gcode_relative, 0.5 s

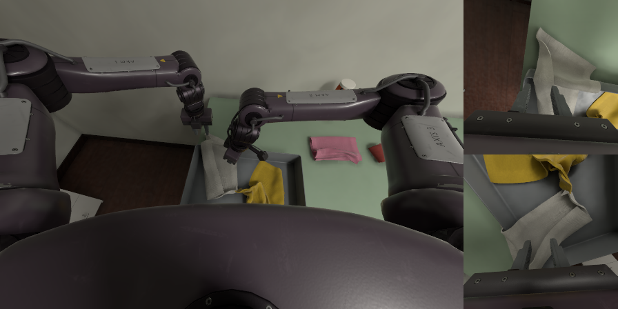R 402 -2 173, 10 17 -98, -89 46 -1, 33. L 517 130 181, 0 0 -100, -1 -100 0, 36. Base. Head 0 62. Camera 121 1 725, 47 0 -89, 0 -100 0

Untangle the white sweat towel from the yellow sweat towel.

T1 G91 G1 X-39.5 Y22.9 Z-22.0 A-2.6 B3.8 C-16.0 S33.3
T2 G91 G1 X38.2 Y6.0 Z-4.0 A-0.1 B-0.6 C-2.3 S36.3
